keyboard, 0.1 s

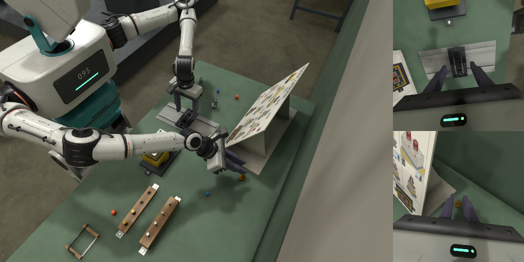R 173 795 439, 73 68 1, 1 0 -100, 27. L -38 818 725, 0 100 0, -86 0 51, 74. Base. Camera 882, 0 80 60, 100 -1 0

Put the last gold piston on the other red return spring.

R> d1 f2
